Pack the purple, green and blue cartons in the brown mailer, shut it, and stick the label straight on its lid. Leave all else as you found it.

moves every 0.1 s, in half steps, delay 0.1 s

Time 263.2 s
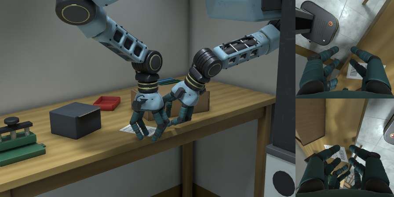C516 R514606563449584520561552440020t519482631i519518631m481518631r481482631e610539581 L498611542502600499409502542027t519522631i519479631m481479631r481521631e459510495

R500502497511488504500
R499502496511488504500
R501502494509490506500
R501502494508490504500
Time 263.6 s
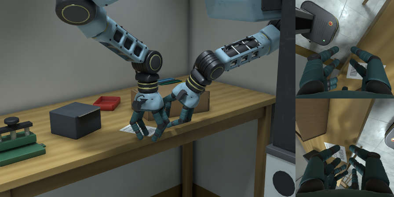C516 R514607563445581521564557448020t519482631i519518631m481518631r481482631e610539581 L498611542502600499409502542027t519522631i519479631m481479631r481521631e459510495

R501504494510490503500
R499504496510488503500
R499502496510488503500
R500502497511488504500
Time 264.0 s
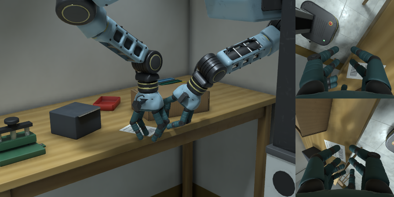C516 R513607562442579522566560455020t519482631i519518631m481518631r481482631e610539581 L498611542502600499409502542027t519522631i519479631m481479631r481521631e459510495

R502502496511488504500
R502504496511488504500
R501504494510490503500
R499502496510490503500
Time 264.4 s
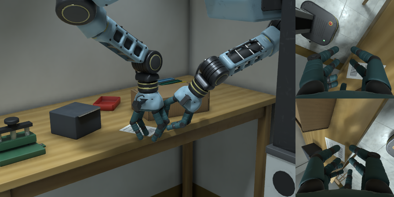C516 R513608562439576522567565464020t519482631i519518631m481518631r481482631e611539581 L498611542502600499409502542027t519522631i519479631m481479631r481521631e459510495

R499502496510488503500
R499502496510488503500
R500504497510488503500
R499502496508490504500
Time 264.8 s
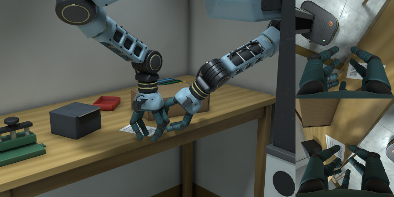C516 R513609561436574522569567473020t519482631i519518631m481518631r481482631e610539581 L498611542502600499409502542027t519522631i519479631m481479631r481521631e459510495

hold
hold
R503500498
hold
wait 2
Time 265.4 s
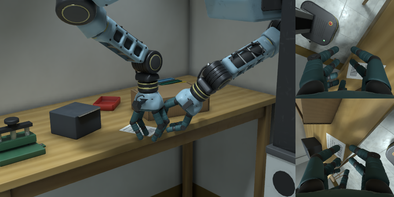C516 R512609561434572522568569477020t519482631i519518631m481518631r481482631e611539581 L498611542502600499409502542027t519522631i519479631m481479631r481521631e459510495

hold
hold
hold
L500500500
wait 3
L502500499
L502502499
L502504499
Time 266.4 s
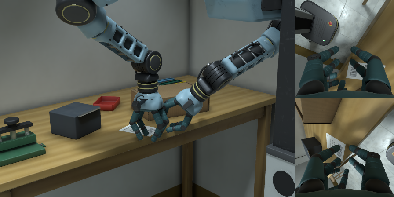C516 R512609561435572522568569477020t519482631i519518631m481518631r481482631e611539581 L498611542502600499409502542027t519522631i519479631m481479631r481521631e459510495

L502504499
L502504499
hold
hold
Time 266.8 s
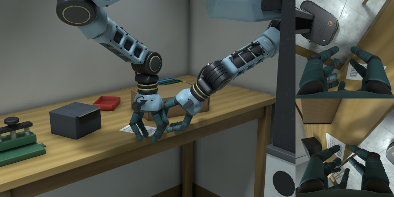C516 R512609561435572522568569477020t519482631i519518631m481518631r481482631e611539581 L498612542502600499409502542027t519522631i519479631m481479631r481521631e459510496

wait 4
L503500500
L504500502
L505500504
L505500504
L505500504
